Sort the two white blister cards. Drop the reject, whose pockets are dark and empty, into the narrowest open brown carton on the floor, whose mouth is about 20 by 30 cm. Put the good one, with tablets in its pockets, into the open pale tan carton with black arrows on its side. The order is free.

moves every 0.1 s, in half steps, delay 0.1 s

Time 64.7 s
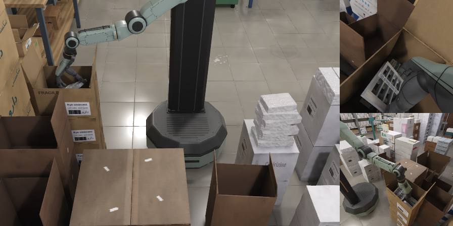C541 R376803654537593496408537489107t520488648i527613650m505614650r484609645e464722687

R496524501
R497512500
hold
R500500500
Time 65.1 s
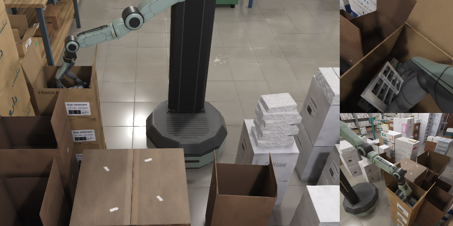C541 R375807654537593496407536489107t520488648i527613650m505614650r484609645e460716686

hold
Rt500509502i499494501m500497500
Rt500503501i500498500m500499500
Rt500499500i500501500m500501500
Rr500501500
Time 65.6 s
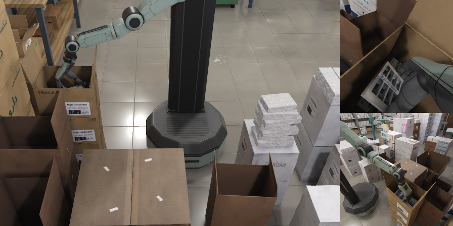C541 R375807654536593496407536489108t520488648i527614650m505614650r484609645e460716686

Ri500501500m500501500r500502500
Rt500499500i500501500m500501500
Rt500496498i500507500m500507500r500507500
Rt500493496i500509499m500512499r500511500
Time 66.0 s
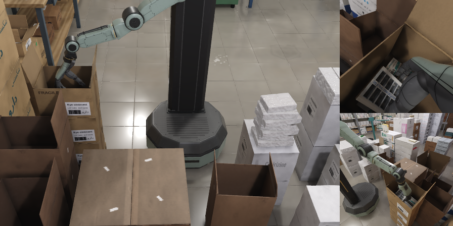C541 R375807654536593496407536489110t520487647i527615650m505616650r484610645e460716686

Rt500493496i500511497m500512498r500517499
Rt500496498
Rt502499500r500508498
Rt502502501r500503499
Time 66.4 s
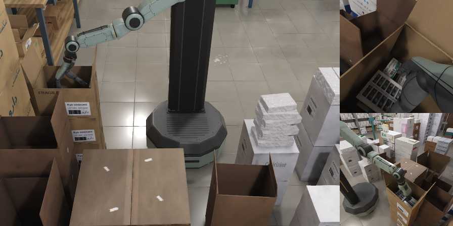C541 R375807654536593496407536489116t520479643i527627648m505628648r484626645e460716686

Rt502503501
Rt501503501
Rt501502501
R501490499t497502501
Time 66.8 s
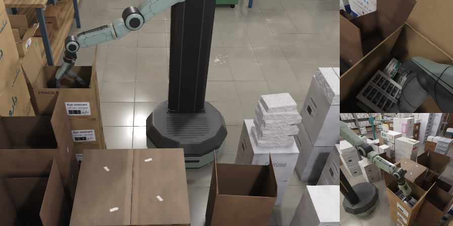C541 R375807654536593496407536489116t522482645i527628647m505629648r484629644e460716686

R504476499
R507460499t498501500
R510446499
R513430496
